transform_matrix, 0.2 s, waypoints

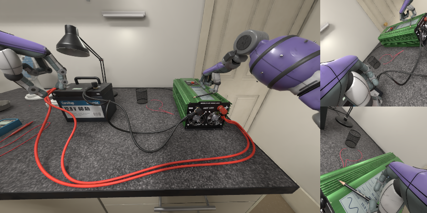R 682 -223 171, 1 1 -100, 90 44 2, 11, tips 17 28 107, 17 65 108, 6 44 74, -10 41 65. L 456 272 263, 20 0 -98, -89 42 -18, 24, tips 15 -28 124, 24 -66 125, 6 -67 126, -10 -40 66. Base. Head 0 29. Camera 201 0 349, 88 0 -48, 0 -100 0
right matrix: -0.435 0.900 0.012 0.682 0.900 0.435 0.011 -0.223 0.005 0.016 -1.000 0.171; gripper: 0.011; thumb: 0.017 0.028 0.107; index: 0.017 0.065 0.108; middle: 0.006 0.044 0.074; ring: -0.010 0.041 0.065
left matrix: -0.413 -0.888 0.201 0.456 -0.907 0.422 0.000 0.272 -0.084 -0.183 -0.980 0.263; gripper: 0.024; thumb: 0.015 -0.028 0.124; index: 0.024 -0.066 0.125; middle: 0.006 -0.067 0.126; ring: -0.010 -0.040 0.066
base: 0.000 0.000 0.000
head: 0.000 0.498

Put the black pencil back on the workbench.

right matrix: -0.435 0.900 0.012 0.680 0.901 0.435 0.004 -0.219 -0.002 0.013 -1.000 0.167; thumb: 0.017 0.026 0.106; index: 0.018 0.062 0.107; ring: -0.010 0.041 0.066
left matrix: -0.413 -0.888 0.201 0.457 -0.907 0.422 0.000 0.272 -0.085 -0.183 -0.980 0.263; thumb: 0.016 -0.028 0.124; middle: 0.007 -0.067 0.125; ring: -0.010 -0.040 0.065
